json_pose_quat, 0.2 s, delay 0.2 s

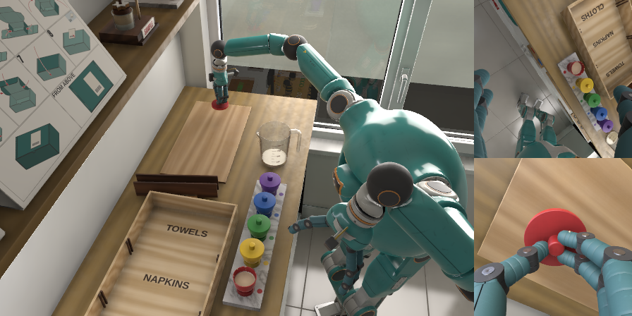R 381 -707 92, 6 -1 -100, -13 99 -2, 7, tips 0 -12 145, 12 13 146, -12 12 146. L 440 367 439, 34 -17 -93, 40 -86 31, 126, tips 0 75 145, 12 -74 147, -12 -74 147. Base. Camera 722 814 1170, -19 -71 -67, -96 29 -3
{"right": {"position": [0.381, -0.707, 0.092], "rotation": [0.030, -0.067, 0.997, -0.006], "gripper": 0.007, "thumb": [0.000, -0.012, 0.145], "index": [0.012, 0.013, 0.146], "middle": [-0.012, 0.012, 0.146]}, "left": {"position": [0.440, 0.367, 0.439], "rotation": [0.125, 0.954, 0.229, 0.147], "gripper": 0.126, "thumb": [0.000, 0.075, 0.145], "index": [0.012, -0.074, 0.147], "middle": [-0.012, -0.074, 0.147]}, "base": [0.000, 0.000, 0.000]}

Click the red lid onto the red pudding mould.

{"right": {"position": [0.401, -0.607, 0.105], "rotation": [0.033, -0.066, 0.997, -0.002], "gripper": 0.000, "thumb": [0.000, -0.004, 0.141], "index": [0.012, 0.007, 0.143], "middle": [-0.012, 0.005, 0.144]}, "left": {"position": [0.440, 0.367, 0.438]}}
